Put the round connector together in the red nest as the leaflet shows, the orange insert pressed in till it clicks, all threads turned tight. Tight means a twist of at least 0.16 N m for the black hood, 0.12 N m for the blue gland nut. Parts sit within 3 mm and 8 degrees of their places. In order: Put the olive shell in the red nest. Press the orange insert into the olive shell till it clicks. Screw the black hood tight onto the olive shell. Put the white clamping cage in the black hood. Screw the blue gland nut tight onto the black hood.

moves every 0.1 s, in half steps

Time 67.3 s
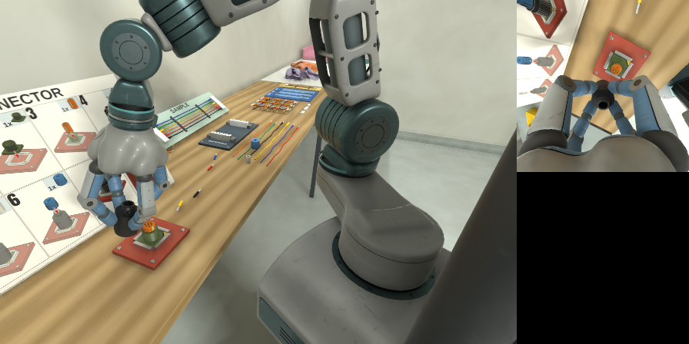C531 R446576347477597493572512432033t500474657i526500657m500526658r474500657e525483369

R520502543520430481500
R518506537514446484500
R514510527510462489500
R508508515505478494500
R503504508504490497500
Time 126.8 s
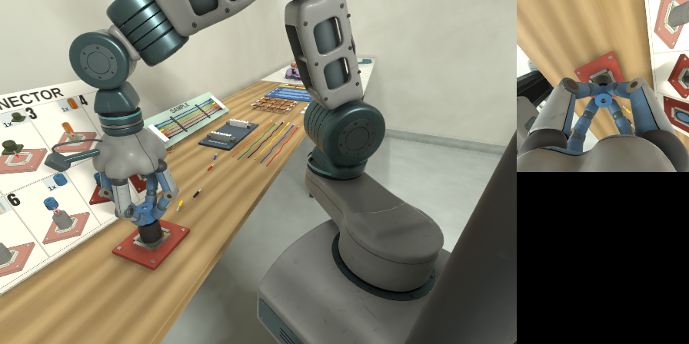C531 R450581354500600500516500599023t500480657i521500657m500523657r479500657e514486368

R497502501500604500500
R499502502499602502500i484501492r514501493
R499502502500596500500i484501492r514501493
R499502502500582500500i484501492r514501493
R500502500502550501500i484501492r514501493
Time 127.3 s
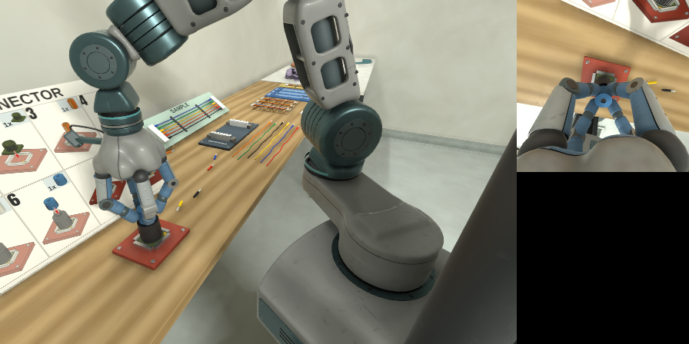C531 R449581355500600500584500555023t500480657i521500657m500523657r479500657e513485368

R500502500i485501492r514501493
R500502500500502500500i485501492r515501493
Ri485502492r514501493
Ri485502492r514502493
Rt500504498i492501497m500492497r507501497
R499500502t500501500i500500501m500501500r500500501
R499498502500482500500t500498500i502500500m500502500r498500500
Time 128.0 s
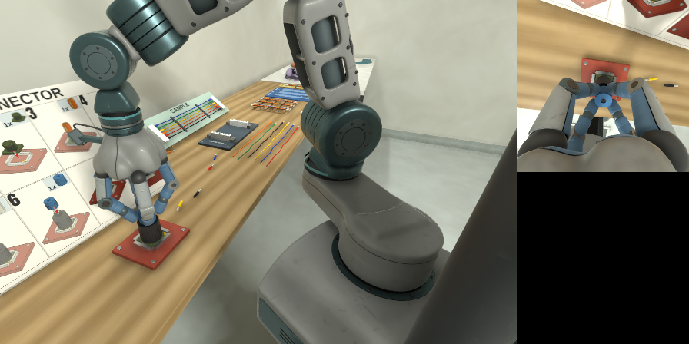C531 R449581355500600500586500552025t500480657i521500658m500523657r478500657e513485368

R500498500500454500500t500496500i504500500m500504500r496500500
R502500501500428500500t500493499i506500499m500505499r494500499
R503500499500408500500t500493500m500504500r494500500
R500498500500398500500t500496500m500501500r497500500
R500498500500396500500
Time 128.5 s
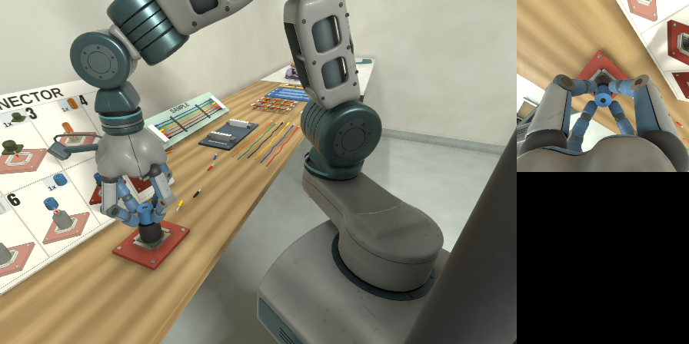C531 R450581355500600500535500594037t500472657i528500657m500529657r471500657e514485368

R500498500500394500500
R502500501500394500500
R502500501500394500500
R502500501500394500500
R500500500500396500500
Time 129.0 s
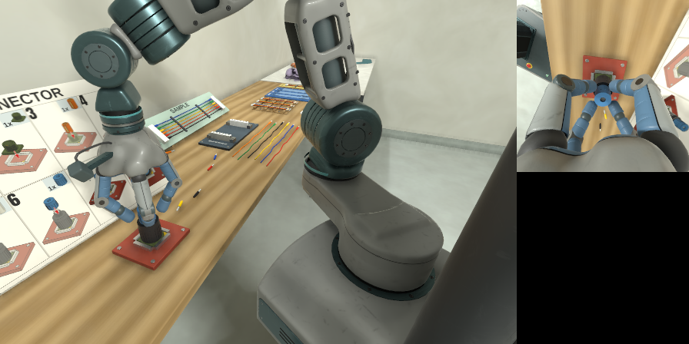C531 R450581355500600500442500582036t500472657i528500657m500528657r471500657e514485368

R500500500500396500500
R499500502500394500500e501508503
R499500502501394498500
R502500501500396500500
R500500500500396500500
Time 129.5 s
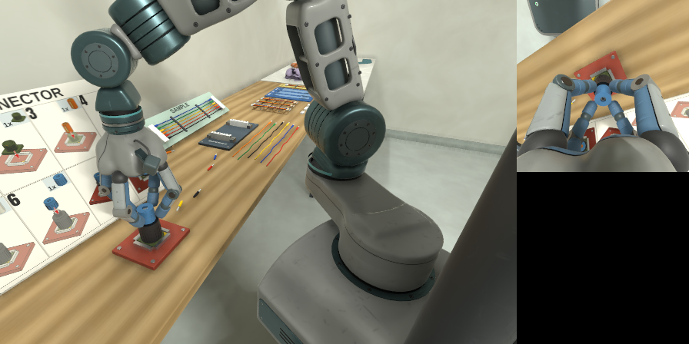C531 R450581355500600500400500499036t500472657i528500657m500528657r471500657e514486369

R499500502500394500500
R499500502500394500500
R498500499500394500500
R500500500502394501500
R500500500502396501500
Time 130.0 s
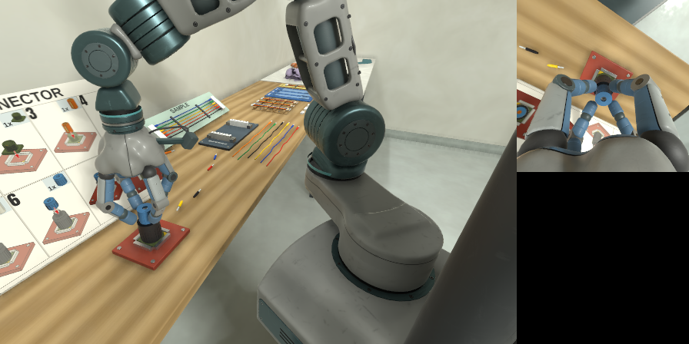C531 R450581355500600500436500423036t500472657i528500657m500528657r471500657e514486369

R500500500500396500500
R498500499500394500500
R498500499500394500500
R499500497500394500500
R500500500500396500500
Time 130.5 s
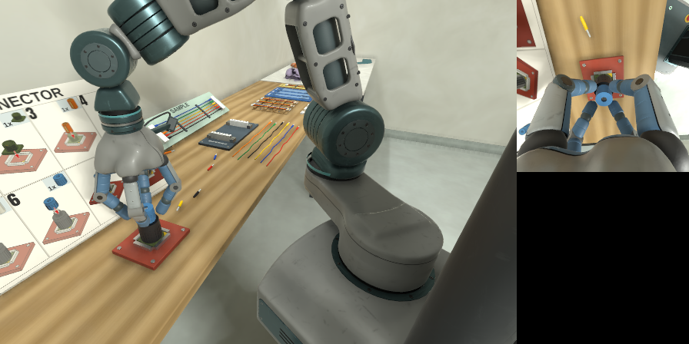C531 R449581355500600500527500404036t500472657i528500657m500528657r471500657e514486368

R500500500502400501500t500504500i496500500m500496500r504500500
R500500500502408501500
R501500498500432500500m500496500
R500500500500468500500t500504500i496500500m500496500r504500500
R499500502500508500500i496500500m500496500r504500500
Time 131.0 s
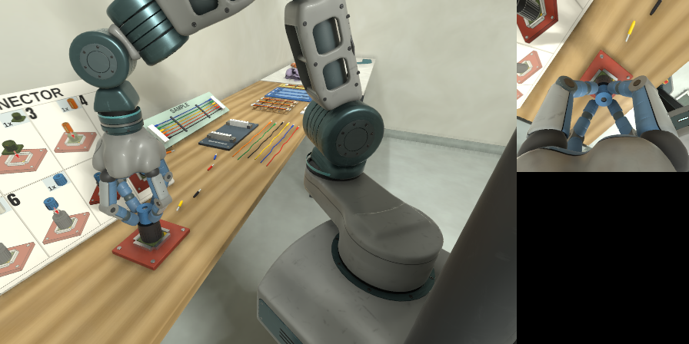C531 R449581355500600500587500451029t500477657i524500657m500524657r475500657e514486368

R500500500500544500500t500504500i496500500m500501500r504500500
R500502500500572500500t500499500i501500500m500501500r504500500
R500502500500592500500t500501500i497500499m500495498r503500499e505504503
R500502500500602500500t500504498i491500496m500489496r508500496
R502500501500604500500t500509496i485500493m500483493r513500493
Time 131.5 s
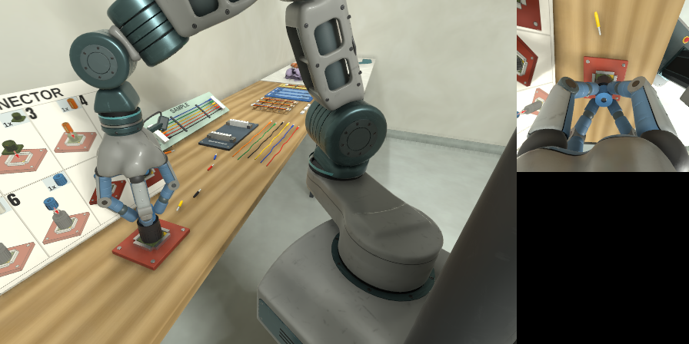C531 R449581355500600500538500408025t500479657i523500658m500523657r479500657e514486368

R502500501500604500500i484500493m500484493r514500493
R502500501500604500500t500508496
R502500501500606500500
R500500500500606500500
R500500500500604500500
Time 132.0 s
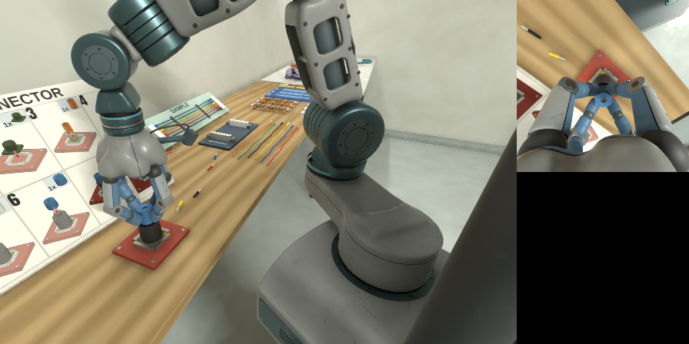C531 R450581355500600500446500416023t500480656i522500657m500522657r480500656e514486368

R500500500500604500500
R500500500500604500500
R500500500500604500500
R501500498500604500500e505504503
R501500498500606500500
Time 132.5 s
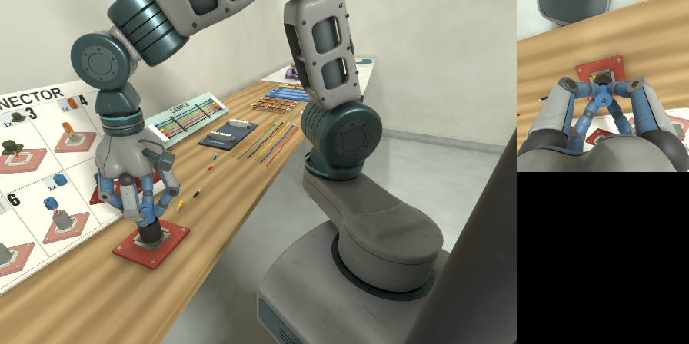C531 R450581355500600500400500495023t500480656i522500657m500522657r480500656e514486368

R500502500500606500500
R498502499499604502500
R498500499499604502500
R498500499500604500500
R498502499500604500500
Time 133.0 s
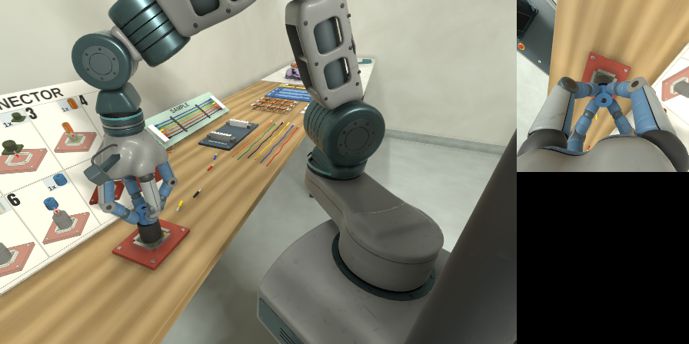C531 R450581355500600500432500573023t500480656i522500657m500522657r480500656e514486368

R500502500500606500500
R500502500500600500500
R498500499500592500500
R498500499500580500500
R498502499500568500500
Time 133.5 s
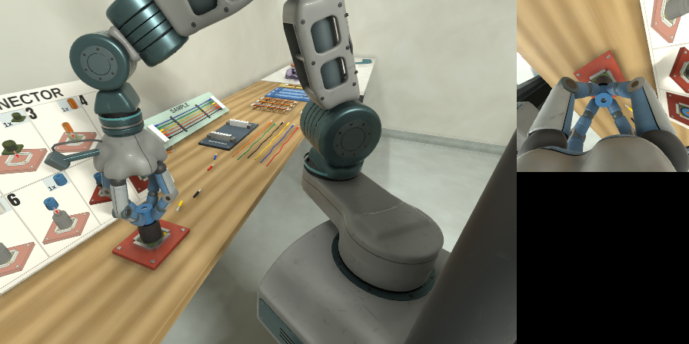C531 R450582355500600500520500598023t500480656i522500657m500522657r480500656e513485368

R499502502499556502500
R499500502501546503500
R499500502500532500500
R497502501500516500500
hold
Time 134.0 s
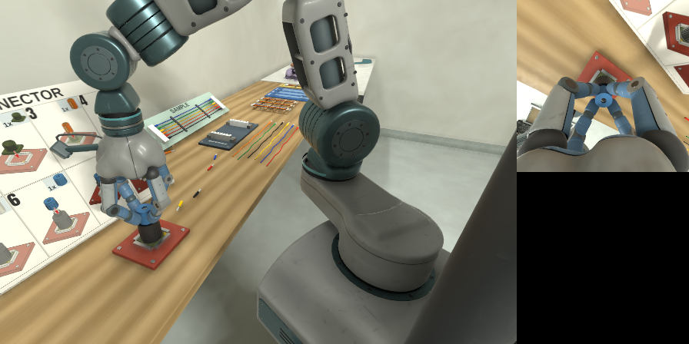C531 R449582355500600500553500585023t500480656i522500657m500522657r480500657e513485368

R500500500t500507497m499484492r512500494
hold
R500502500500504500500t500508496i483500491m499482491r514500493
R500500500500518500500t500509496i482500490m499481490r516500492e501508503
R500500500500534500500m499481490
R502500501500538500500m499481490
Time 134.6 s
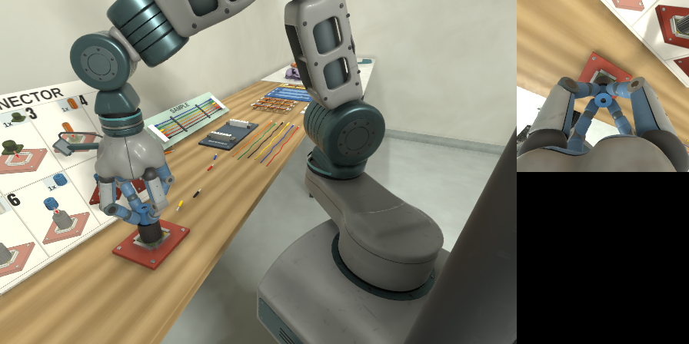C531 R449582355500600500563500578023t500480656i521500657m500521657r479500656e513486368

R500500500500534500500t500510496i483500491m499482491
R500500500500522500500m499482491
hold
hold
R501498498t500507497i487500494m499486494r513500494
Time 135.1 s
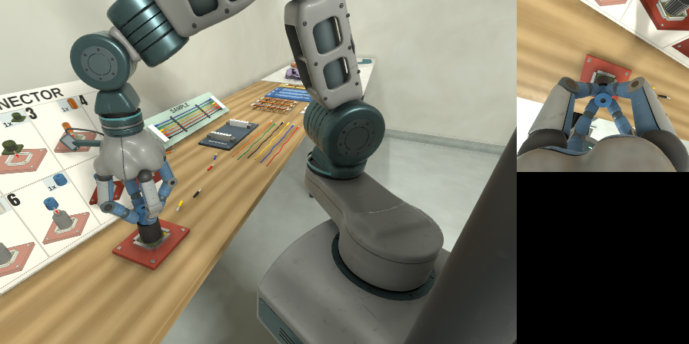C531 R449582355500600500574500568023t500480656i521500656m500521657r479500656e513486368

R503498499500500500500t500503499i496500498m500495498r504500498
Rt500499500i501500500m500501500r499500500
R501494498
R500478500t500497500i502500500m500502500r497500500
R502462501499500502500t500496500i504500500m500504500r496500500
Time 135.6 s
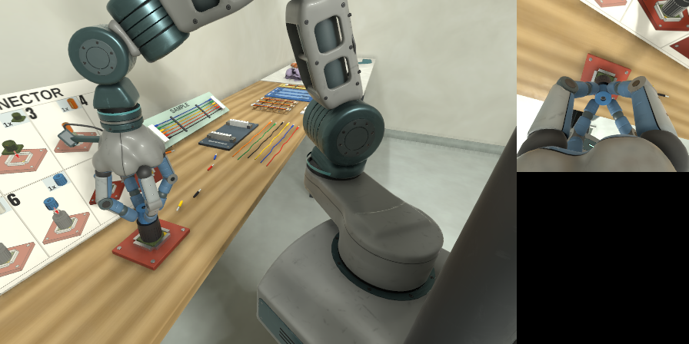C531 R450580354500600500574500568027t500478657i523500657m500524657r477500657e514485368

R510446502498500510500t500482500i517500500m500517500r482500500
R520438505496500518500t500479500i520500500m500520500r479500500
R530448507494500526500t500483500r483500500
R534464507494500532500r491500500
R537474506493500534500i504500500
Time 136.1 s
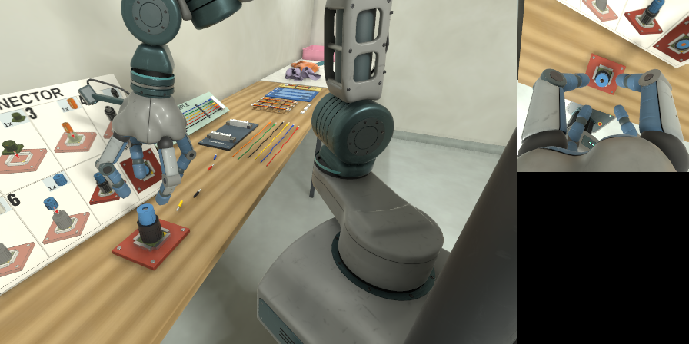C531 R455567356481598496572516568068t500456657i543500657m500543657r457500657e534481373

R536476508493500534500
R532478506493500530500
R528482507494500526500
R520488505495500520500
R514492504497500512500
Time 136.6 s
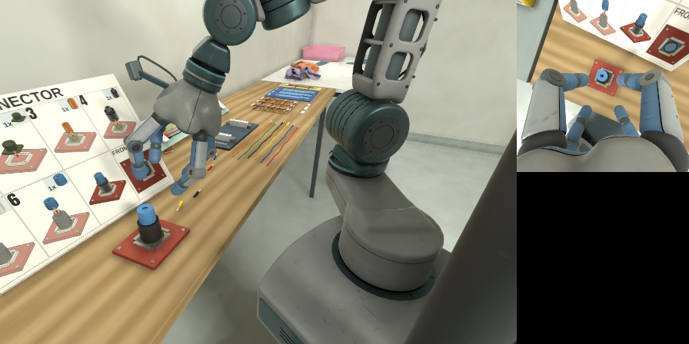C531 R462561357455589491564539566070t500456657i544500657m500544657r456500657e558481377

R506496501497500505500
hold
hold
hold
hold
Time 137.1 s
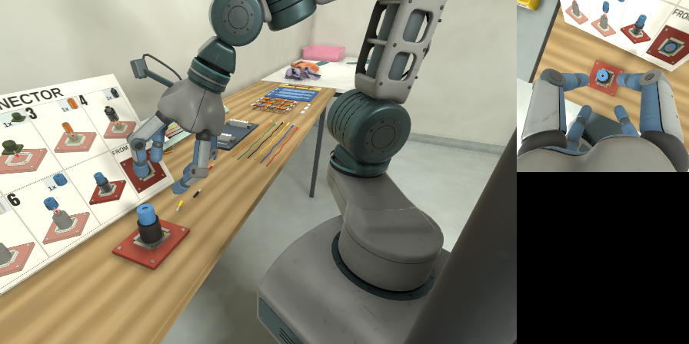C531 R463561357454588490564540565070t500456657i544500657m500544657r456500657e560481378

hold
hold
hold
hold
hold
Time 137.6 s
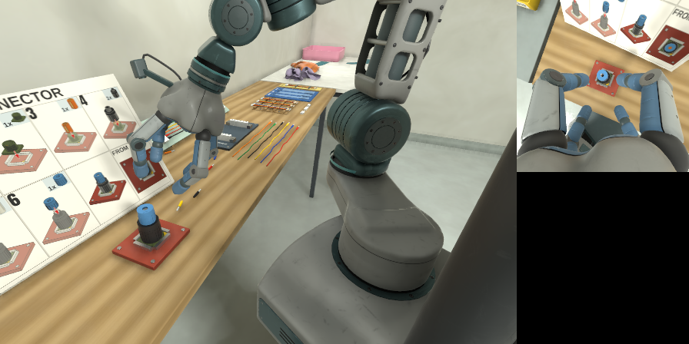C531 R463561357454588490564540566070t500456657i544500657m500544657r456500657e560481377

done
